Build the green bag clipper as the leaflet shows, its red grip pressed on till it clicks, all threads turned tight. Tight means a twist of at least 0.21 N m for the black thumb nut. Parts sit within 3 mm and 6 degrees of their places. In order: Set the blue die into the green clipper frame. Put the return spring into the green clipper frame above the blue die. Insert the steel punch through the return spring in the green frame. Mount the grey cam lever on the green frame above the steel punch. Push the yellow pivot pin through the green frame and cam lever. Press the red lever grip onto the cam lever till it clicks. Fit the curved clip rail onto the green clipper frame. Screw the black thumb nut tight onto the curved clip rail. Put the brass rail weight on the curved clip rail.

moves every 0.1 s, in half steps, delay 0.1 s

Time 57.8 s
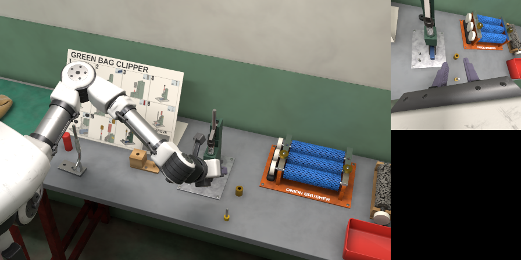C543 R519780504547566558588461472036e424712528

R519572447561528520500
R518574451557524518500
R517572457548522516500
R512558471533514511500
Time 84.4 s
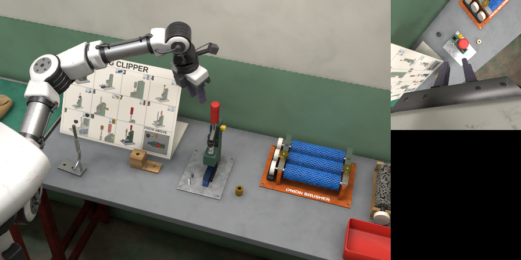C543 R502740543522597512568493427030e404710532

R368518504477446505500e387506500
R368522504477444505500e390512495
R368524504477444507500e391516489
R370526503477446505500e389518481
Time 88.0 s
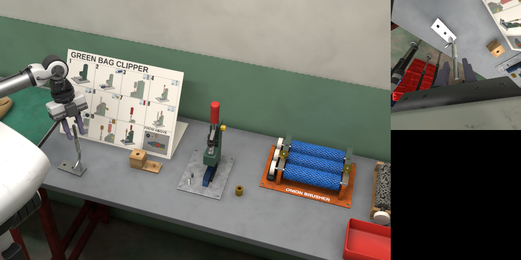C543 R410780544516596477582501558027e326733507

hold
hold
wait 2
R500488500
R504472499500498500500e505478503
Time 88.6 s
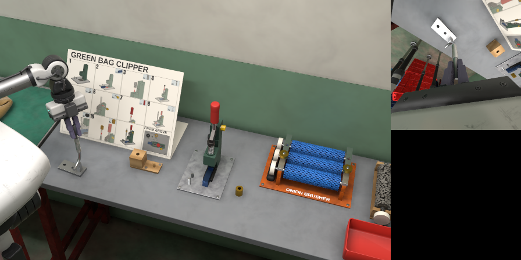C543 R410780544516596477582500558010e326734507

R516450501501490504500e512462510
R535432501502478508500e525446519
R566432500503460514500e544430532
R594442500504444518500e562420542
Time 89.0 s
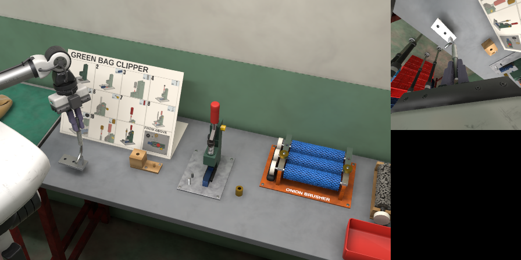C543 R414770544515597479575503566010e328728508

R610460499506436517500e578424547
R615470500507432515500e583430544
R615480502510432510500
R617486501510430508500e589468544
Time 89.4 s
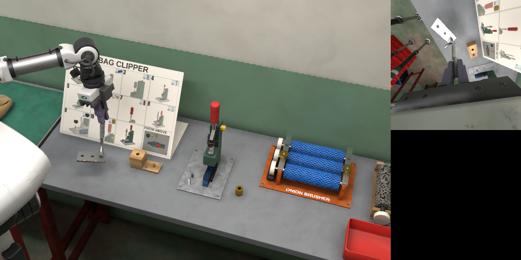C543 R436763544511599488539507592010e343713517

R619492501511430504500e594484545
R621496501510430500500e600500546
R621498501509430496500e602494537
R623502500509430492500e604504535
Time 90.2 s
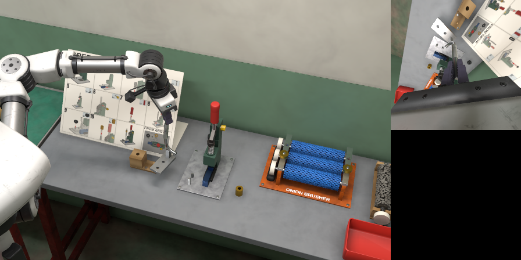C543 R485764544517598513449497586010e381709532

R564518505502470489500e552506505
R538516504501484494500e531508503
R515510501e513504501
hold
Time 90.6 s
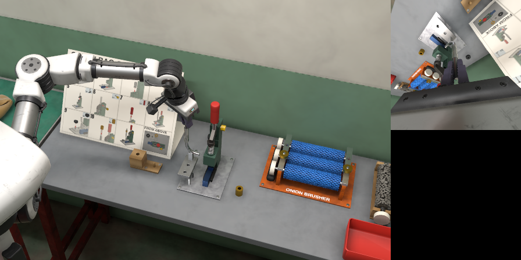C543 R497768544521596518434500575010e394710533

R498498500
hold
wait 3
R502498500
R504500499
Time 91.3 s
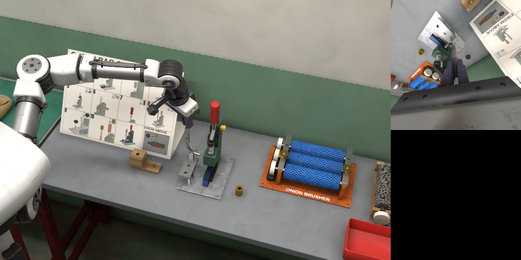C543 R497768545521596518434500575010e394711533

R507502496
R509504496
R509504496498500500500
R507504496
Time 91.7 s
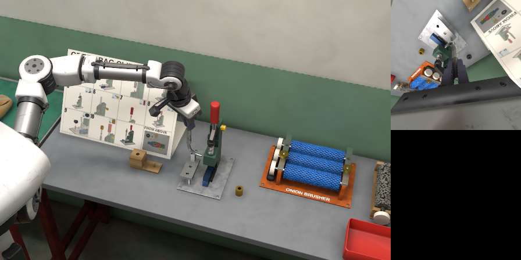C543 R499769544521596518434500575010e395711533

R507504496
R506506499
R502510500
R500510498
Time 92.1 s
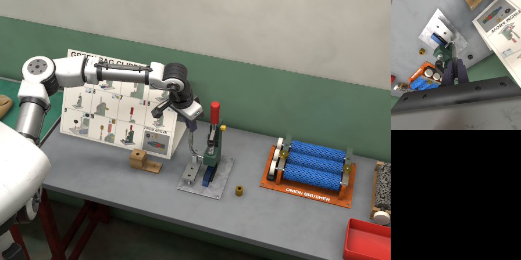C543 R500771544520596518434500575010e397712533

R500510498
R500508500
R500510500
R500510500
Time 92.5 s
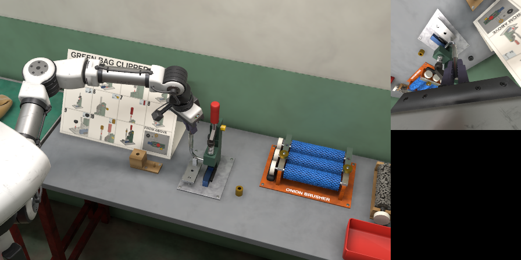C543 R500774544520596518434500575010e397714534

R500510498
R500510498
R500510500e498500500
R500510500e498500500
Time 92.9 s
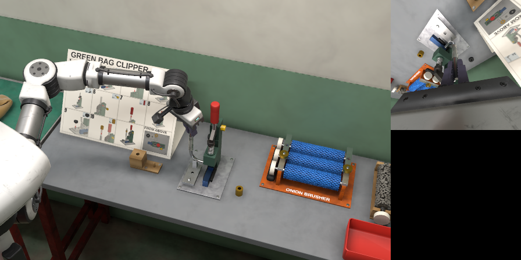C543 R500776544520596518434500575010e397715534

R500508498e498500500
R498508498
R498506500
R498506500
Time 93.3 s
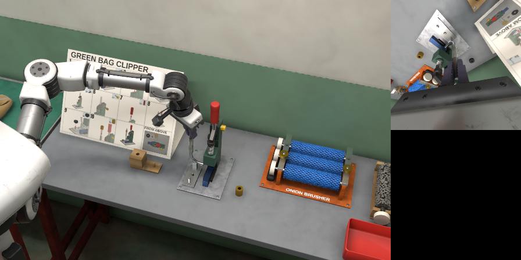C543 R500778544520596518434500575010e397715534

R500506500
hold
hold
R500498500
hold
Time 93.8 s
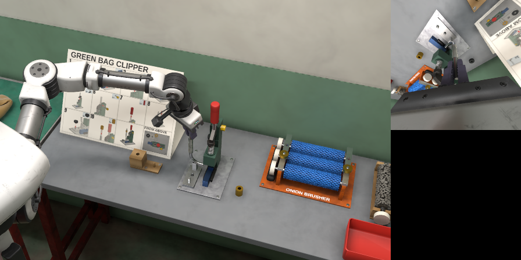C543 R500779544521596518434500575010e397716534

hold
hold
R500502500500500500512
hold
hold
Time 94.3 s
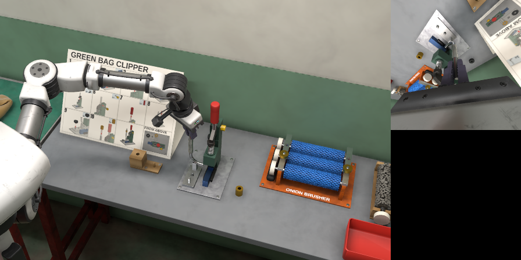C543 R500779544521596518434500575010e397716534

hold
R500500500
hold
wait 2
R498490498
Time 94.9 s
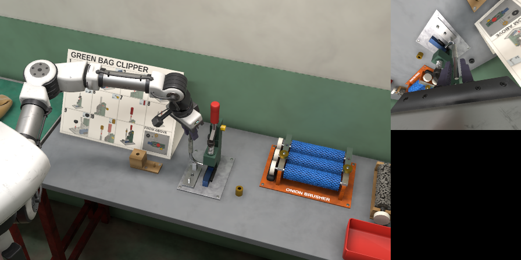C543 R500779544520596518434500575022e397716534

R495476495
R490454490
R487436486e486466491
R487420488e487458488
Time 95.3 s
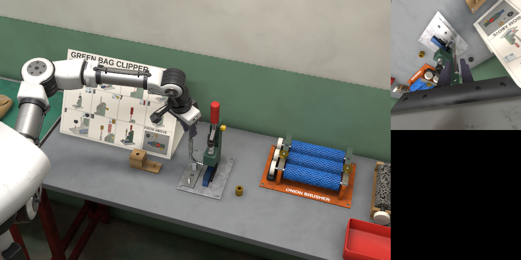C543 R498773542521596518434500575022e396714534

R490418492e491460488
R497434497
R500456500e502494498
R502478502e502506502
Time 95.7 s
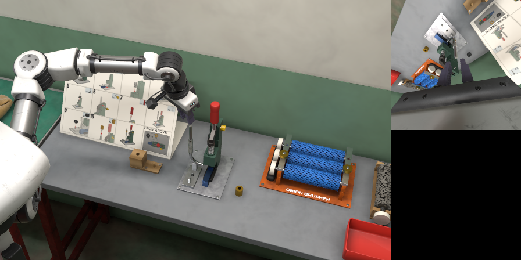C543 R497758541521596518434500575022e394707532

hold
R500500500
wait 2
R500496500
R500482500e498482500
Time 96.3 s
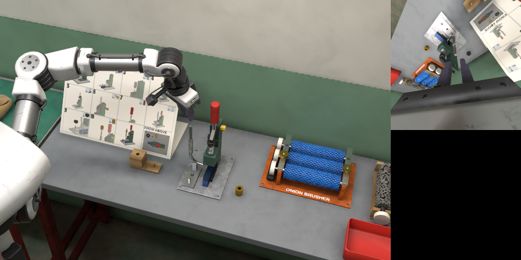C543 R497756541520596518434500575022e395707532

R500464500e498464500
R500450500e500452500
R500450500e500454500
R500454500e500454500
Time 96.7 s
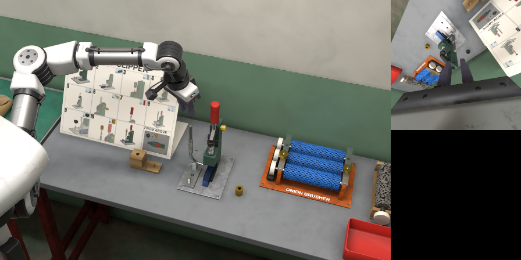C543 R497750541520596518434500575022e395702532

R500468500e498462500
R500486500
hold
hold
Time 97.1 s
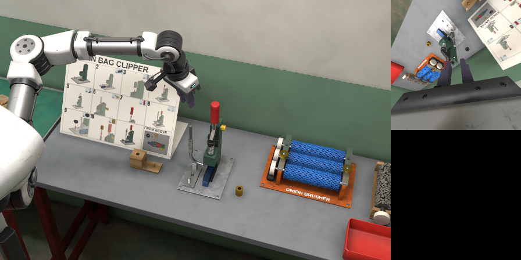C543 R497743541521596518434500575022e395694532

hold
hold
hold
B502498506
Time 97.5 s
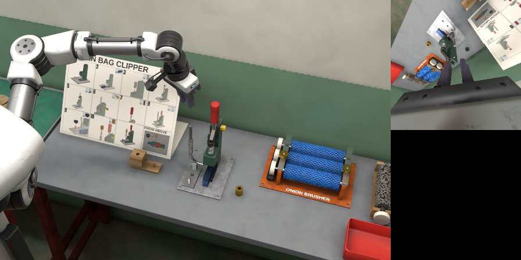C543 R497744541520596518434500575022e395694532

B505494521
B510489539
B514485555
B517482564
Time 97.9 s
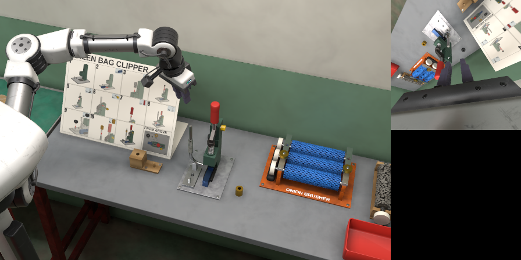C543 R492743548520596519430500571022e390694534

B517481567
B516483562
B513486550
B508491533
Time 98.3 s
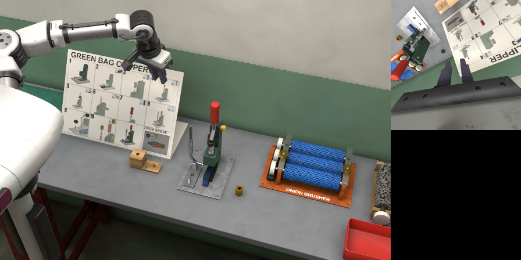C543 R473744571516596522418500558022e375694539

B503496514
hold
hold
hold
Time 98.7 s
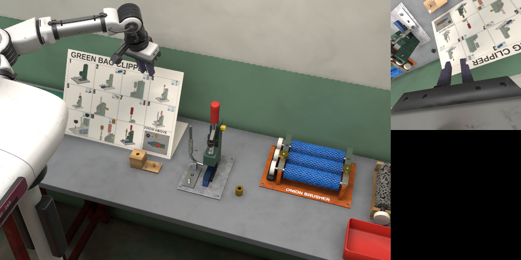C543 R466744578515596523415501553022e370695540

hold
hold
hold
B500498502
B500492508
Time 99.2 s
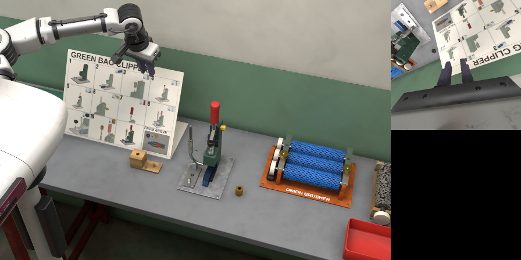C543 R466744578515596523415500553022e370694540

B501484516
B502475525
B503468531
B504462537
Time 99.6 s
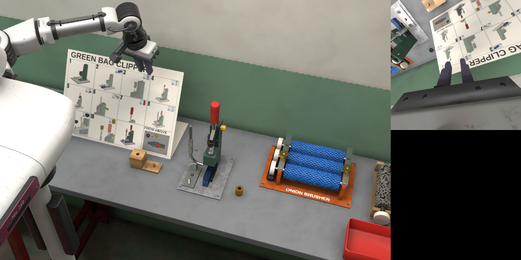C543 R464744580514596523413500549022e370694538

B504460540
B504459541
B503460540
B503462538
